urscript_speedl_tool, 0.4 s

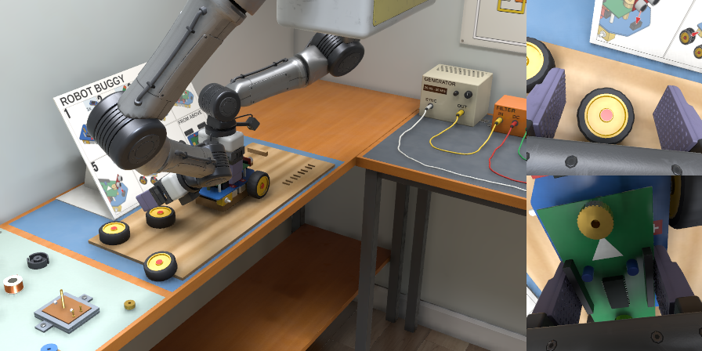R -100 746 1533, 1 100 -1, 82 -1 -57, 63. L -237 743 1427, -73 57 38, 46 0 89, 82. Base. Camera 1672, 0 44 90, 100 1 0

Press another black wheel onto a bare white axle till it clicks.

speedl(in_tool([0.000, 0.000, 0.000, 0.00, 0.00, 0.00]), a=5) # right
rq_move(126) # right
speedl(in_tool([-0.014, 0.000, 0.011, 0.00, 0.00, 0.00]), a=5) # left
rq_move(31) # left
set_base([0.000, 0.000, 0.000])
